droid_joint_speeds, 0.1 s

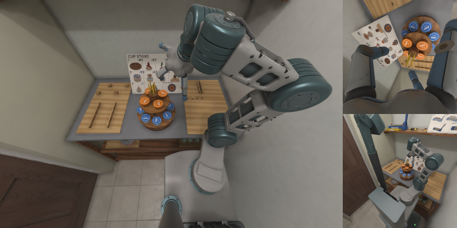R joints 20 -102 -22 100 73 63 -112, 436 148 402, 48 24 -84, -46 89 -1, 80, tips 0 -50 158, 124 0 138, 0 49 157, -123 0 138. Torso joints 591. Base. Camera 10 162 730, 54 -1 -84, -2 -100 0

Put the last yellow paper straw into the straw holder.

done
